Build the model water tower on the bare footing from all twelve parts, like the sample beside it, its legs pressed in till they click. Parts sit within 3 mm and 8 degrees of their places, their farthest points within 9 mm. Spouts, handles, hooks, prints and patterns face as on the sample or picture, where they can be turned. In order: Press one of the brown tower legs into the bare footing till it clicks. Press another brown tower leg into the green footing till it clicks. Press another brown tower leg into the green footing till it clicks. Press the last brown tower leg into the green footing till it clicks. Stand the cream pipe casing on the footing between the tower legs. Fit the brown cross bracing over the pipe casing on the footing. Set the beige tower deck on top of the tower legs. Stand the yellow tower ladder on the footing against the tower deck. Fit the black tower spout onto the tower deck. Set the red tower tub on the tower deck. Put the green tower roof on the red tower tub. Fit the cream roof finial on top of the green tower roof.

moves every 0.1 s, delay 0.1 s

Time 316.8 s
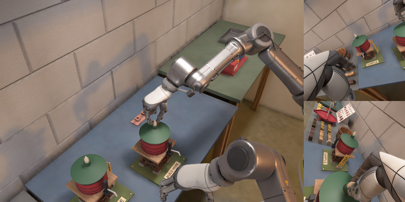C540 R501679429498600498406497466001t517539634i518563635m507549568r489547560e602621485 L523663343500600500597500476103t509510633i525388635m506387635r489387631e580651263

R501510501t503525490e497502497
Rt503525490
Rt503526489
R501510501t503526489
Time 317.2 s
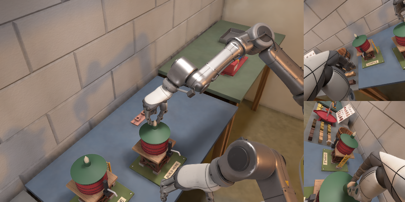C540 R501679429497600498406497466001t517539634i518563635m507549568r489547560e602620484 L523663343500600500597500476103t509510633i525388635m506387635r489387631e580651263

Rt503526489
R501508501t501515495i502485495
R501503501t500501500i500498500
R501500501t500499500i500501500
hold
R502500501t500500499i500501500
